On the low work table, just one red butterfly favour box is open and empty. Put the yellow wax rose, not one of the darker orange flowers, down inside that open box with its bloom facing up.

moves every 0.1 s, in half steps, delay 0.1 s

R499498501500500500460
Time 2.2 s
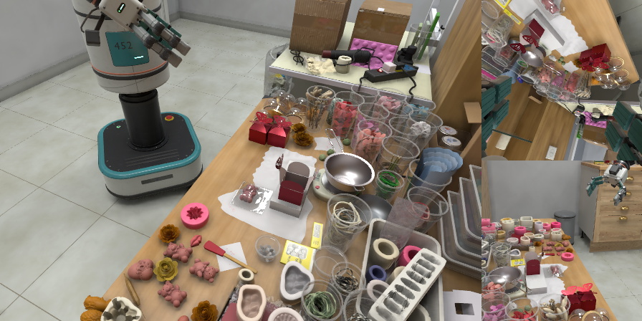C541 R473560404573567511471515595120e413433467

R500500494496496501460
R500506483491492506460
R499514470487486510460
R499518459481480513462
R499522453477478514500
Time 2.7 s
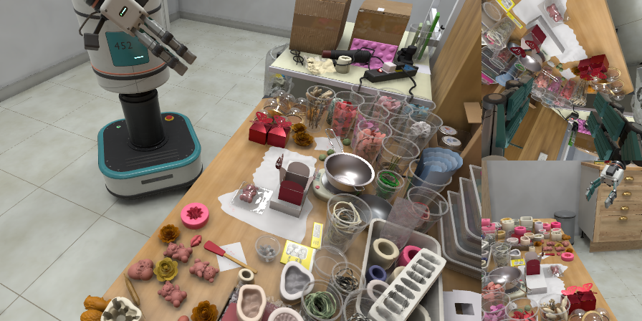C541 R474563398569572512463521590080e414435465

R499522450476478515500
R498522452476478515500
R496524453477478514500
R495524452477478514500
R495524452476478515500
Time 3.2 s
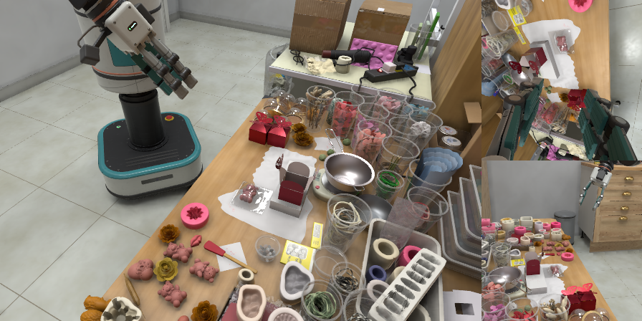C541 R473570384556583509440532574056e418440460

R496526453476478515500
R495526455476478515500
R493528453476478515500
R493528453477478514500
R492528455477478514500
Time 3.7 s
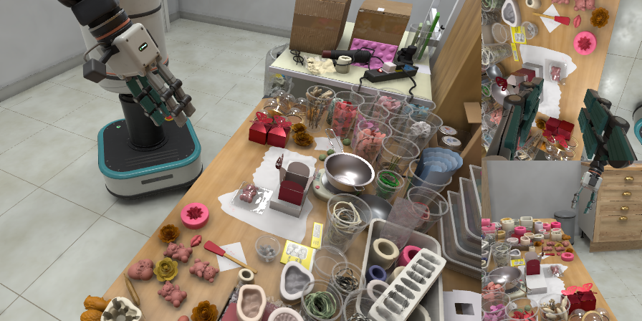C541 R472579371542591500421536550056e422446455

R491528456476478515500
R492530457476478515500
R493532459476478515500
R493532459476478515500
R491532459477478514500
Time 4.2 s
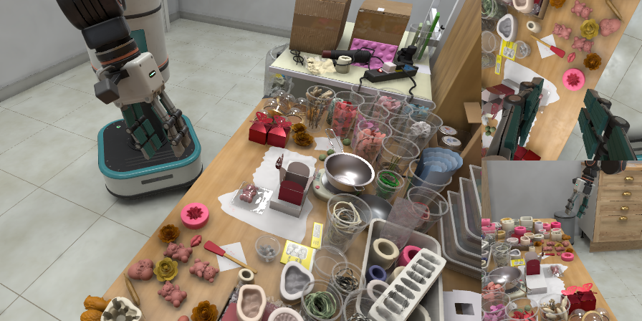C541 R470588358530595487408532523056e425453450

R489536460477478514500
R490538462476478515500
R490538465476478515500
R490538467476478515500
R490540467477478514500
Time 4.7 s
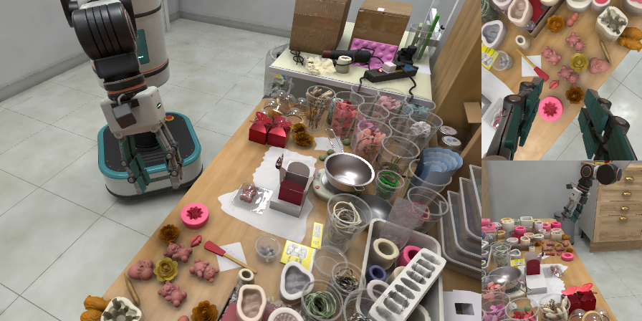C541 R468599347521594472402521496056e428462445

R492542469477478514500
R493542473477478514500
R493542479477478514500
R495536483481482513500
R496524490487488510500
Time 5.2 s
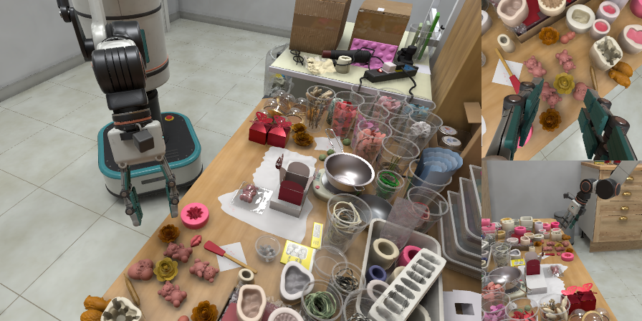C541 R466612339517588456404505472056e431473440

R496512496493494504500
hold
hold
R500498500500500500500
hold
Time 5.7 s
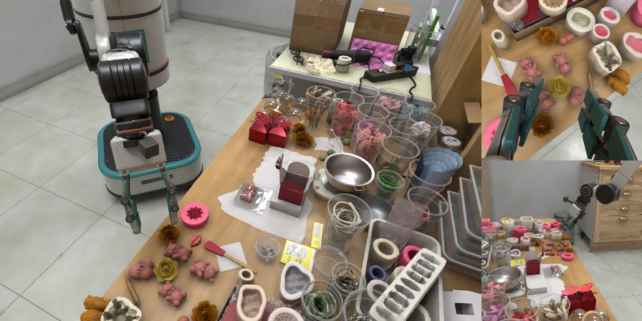C541 R466615338516587453405500468056e431477439

hold
R499506501e501516499
R499522501e501532499
R499528501e501538499
R500520500
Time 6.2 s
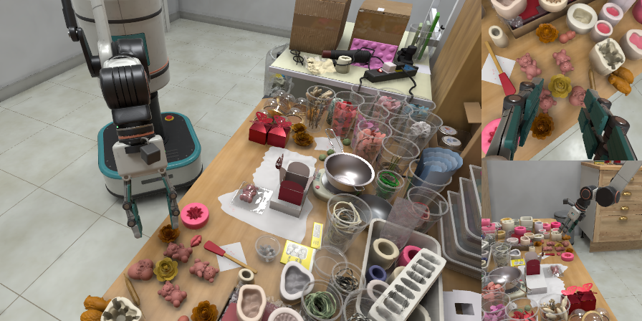C541 R466619338516587453405500468056e432480439

hold
R499498501
hold
hold
R501498499
R504504484497496500500
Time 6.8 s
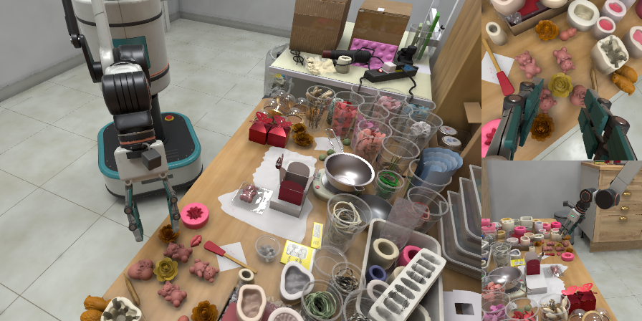C541 R466621338516587453405500468056e432483439

R510512468493490499500
R516522453490484496500
R519530448490482496500
R515536455492486497500
R510540470494490497500
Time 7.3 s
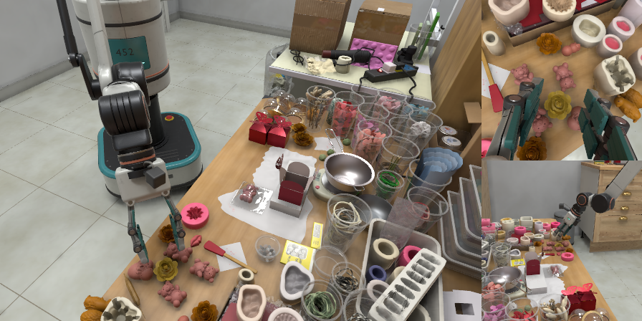C541 R469626328523583450409500458056e431493435

R506536483
R501532493
R501526499
R499518501
R496510507500498500500
